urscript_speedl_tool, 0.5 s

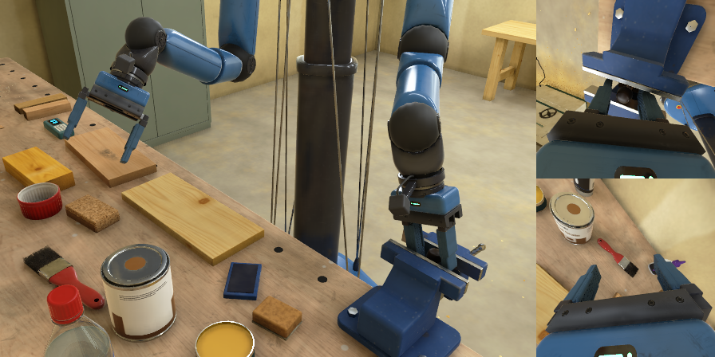R -304 393 797, -33 69 -65, -85 -51 -11, 94. L 269 520 634, 22 95 -24, -64 32 70, 46. Camera 633, 0 50 86, 100 0 0

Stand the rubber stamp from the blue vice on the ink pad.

speedl(in_tool([0.000, 0.000, 0.000, 0.00, 0.00, 0.00]), a=5) # right
rq_move(0) # right
speedl(in_tool([0.000, -0.001, -0.001, 0.00, 0.00, 0.00]), a=5) # left
rq_move(212) # left
